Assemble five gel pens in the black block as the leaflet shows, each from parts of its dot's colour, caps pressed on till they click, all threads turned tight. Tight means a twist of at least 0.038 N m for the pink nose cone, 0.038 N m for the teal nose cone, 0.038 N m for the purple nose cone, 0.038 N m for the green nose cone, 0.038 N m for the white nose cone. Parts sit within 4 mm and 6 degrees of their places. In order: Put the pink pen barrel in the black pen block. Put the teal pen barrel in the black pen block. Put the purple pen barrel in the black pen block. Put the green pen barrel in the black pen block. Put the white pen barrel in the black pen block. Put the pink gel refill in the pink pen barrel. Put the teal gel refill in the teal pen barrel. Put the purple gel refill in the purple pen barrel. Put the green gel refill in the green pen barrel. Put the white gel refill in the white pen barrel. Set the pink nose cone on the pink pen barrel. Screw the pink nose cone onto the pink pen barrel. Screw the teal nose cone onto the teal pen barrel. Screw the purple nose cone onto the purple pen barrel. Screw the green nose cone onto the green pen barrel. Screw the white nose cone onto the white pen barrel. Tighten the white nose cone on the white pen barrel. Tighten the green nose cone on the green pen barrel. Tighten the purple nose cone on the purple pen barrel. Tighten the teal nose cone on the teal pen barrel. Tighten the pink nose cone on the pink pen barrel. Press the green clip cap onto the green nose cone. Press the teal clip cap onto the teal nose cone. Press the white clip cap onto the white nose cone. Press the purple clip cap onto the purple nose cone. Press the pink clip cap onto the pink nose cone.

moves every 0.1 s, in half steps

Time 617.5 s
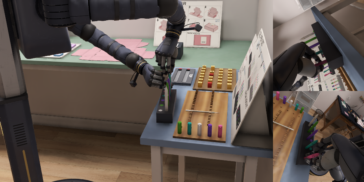C523 R531622584500600501453501412019t515530624i524564626m507564626r490540566l479539560e522546537 L531638583593526474527500596000t515464624i516445625m507455563r490457556l478458551e438597669

R500498500499478498500
hold
hold
R498498501497502499500
Rt500504500i500495500m500495500
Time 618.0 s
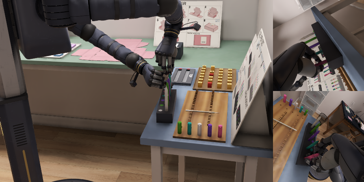C523 R531622584500600500456500410019t515530624i524564626m507564626r490540566l479539560e522545538 L531638583593526474527500596000t515463624i516445625m507455563r490457556l478458551e438597670

Rt500505500i500494500m500494500
R498500501i500493499m500494499
Rt500504500i500493499m500494499
Rt500504500i500494500m500494500
Rt500504500
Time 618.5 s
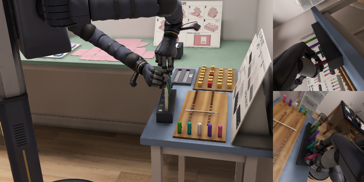C523 R531622584500600500456500410004t515535625i524555626m507556626r490540566l479539560e522545538 L531638583593526474527500596000t515463624i516445625m507455563r490457556l478458551e438597670

Rt500501500i500496500m500499500
Rt500505498i499499499m499498498r500500499l500501499
Rt501509497i499497498m499496497r500500497l501501498
Rt501508497i499498498l501500497
R498500501500506500500i499496498m500495498r500500497l501500497
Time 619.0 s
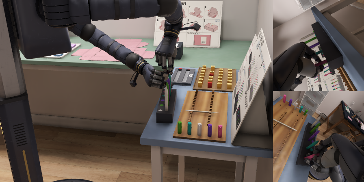C523 R531622584500600500456500410001t516538624i524554625m506555625r490540564l479539557e522545538 L531638583593526474527500596000t515463624i516445625m507455563r490457556l478458551e438597670

R498500501500544500500t500507498r500500497
R500500500500584500500r500500497l500500498e502516476
R499500498500602500500r500500497l500500498
R499500498502606499500t501508498r500500497l500500498e504510444
R499500498502606499500t501510497i499496499m500495498l500501498
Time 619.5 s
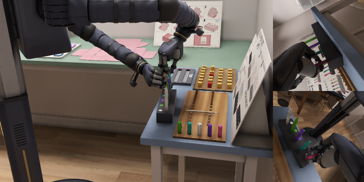C523 R531622584500600500407500463001t515537624i524553625m506555625r491540560l479539554e522549530 L531638583593526474527500596000t515463624i516445625m507455563r490457556l478458551e438597670

R497500499500604500500t502511497i499495499r500501497l500501498
R499500498500604500500m499494497l500501498e493500413
R499500498502606499500
R497500499502606499500r499501499l500501499e481492403
R497500497502604499500
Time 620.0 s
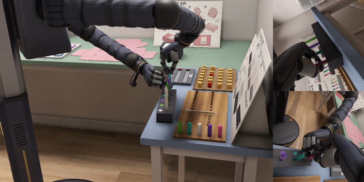C523 R531622583500600499425501566000t516539624i524553625m506555625r490541557l478541551e520549506 L531638583593526474527500596000t515463624i516446625m507455563r490457556l478458551e438597670

R497500499502602499500e473480416
R497500499501598497500t501509497r500502499
R498500501501580497500
R496500501502560499500e488462479
R498500501502550499500
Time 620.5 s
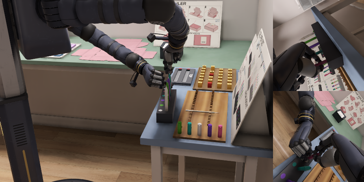C523 R531622583500600500492500600000t516539624i524553625m505555625r490543556l478541551e515541492 L531638583593526474527500596000t515464624i516446625m507455563r490457556l478458551e438597670

R500500500500548500500
R498500501500548500500t500507497m500495498e498474501
R496500499500546500500t500505498i499497498m500496498
R497500499500546500500
R498500501500546500500
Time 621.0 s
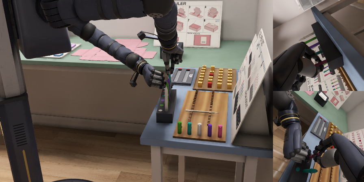C523 R530622583500600500531500595001t516538624i524553625m505555625r490543556l478541551e514536490 L531638583593526474527500596000t515463624i516445625m507455563r490457556l478458551e438597669

R499500503500548500500i499497499
R499500503500562500500t501508497
R500500500500580500500t501509497i499496499m500495498
R501500502499592498500t501510497e523528543
R499500504499600498500m500494498
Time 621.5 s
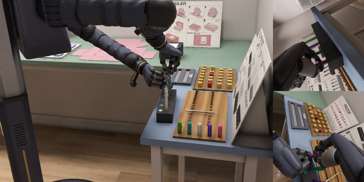C523 R530622583500600500588500548000t516538624i524553625m506554625r490543556l478541551e516545494 L531638583593526474527500596000t515463624i516446625m507455563r490457556l478458551e438597670

R499500504500604500500e531524589
R501500502500606500500
R501500502497606499500e522526600
R498500501498606501500
R498500501498582501500t500505498i499498499m500497498
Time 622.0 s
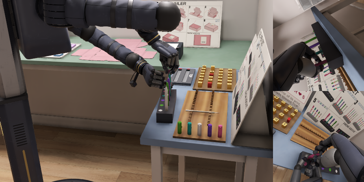C523 R530622584501600501589500454000t516538624i524552625m506554625r490543556l478541551e522553517 L531638583593526474527500596000t515463624i516445625m507455563r490457556l478458551e438597670

R498500501498540501500t500499500i500501500m500499500
Rt500499500i500502500m500502500
Rt500498500i500503500m500503500
Rt500497500i500504500m500504500
Rt500492500i501510500m500509500r500499502l500499502
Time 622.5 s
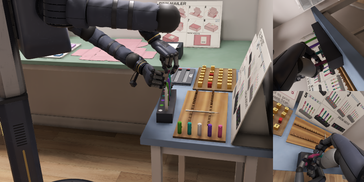C523 R530622584500600500584500446007t515534624i524556625m506558625r490543556l478541551e522555521 L531638583593526474527500596000t515463624i516446625m507455563r490457556l478458551e438597670

Rt500494500i500510500r500496503l500499504
Ri500507500r500499505l500499503
Rr500499503l501499505
Rm501500500r500501505l501499504
R498500501500476500500l501499504e500486487
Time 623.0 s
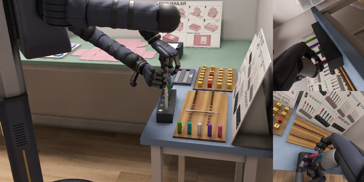C523 R530622584500600500585500448020t515529624i524565625m506565625r490541562l479539558e522555521 L531638583593526474527500596000t515463624i516445625m507455563r490457556l478458551e438597670

R498500501500434500500l500500502
R499498498500404500500r500500502 Li503517492
R499498496500396500500e483470408
R497498499500394500500t499500500
R496498499500392500500r500499501e470472409 Lt502482493i503517492
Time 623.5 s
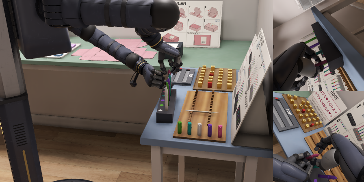C523 R531622584500600499594500535018t516531624i524565625m507564625r490541565l478539559e519548502 L531638583593526474527500596000t515464624i516446624m507455563r490457556l478458551e438597670

R497498499500396500500 Lt503481493i504518492
R497498499503404501500e475470445 Lt503480492i503519491e498500501
R499500498503414501500e485460474
R500498500502434499500
R501496502502452499500
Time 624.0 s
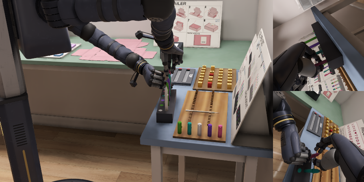C523 R530622583501600499542500591020t515530624i524565625m507564625r490540566l478539559e514538490 L531638583593526474527500596000t516463624i518446625m507455563r490457556l478458551e438597669

R501498502501458502500
R500498500500460500500
R502498499500460500500
R501500502500458500500e502516499
R501498502500454500500e499550485
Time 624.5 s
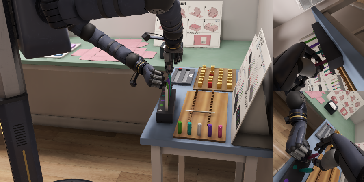C523 R531622584500600499504501600020t515530624i524565625m507564625r490540566l478539559e514534493 L531638583593526474527500596000t516463624i518446625m507455563r490457556l478458551e438597670

R499500498500452500500 L496502501500500500500
R497498499500452500500
R498500501500444500500
R499500503500422500500
R501500502500404500500e524528562
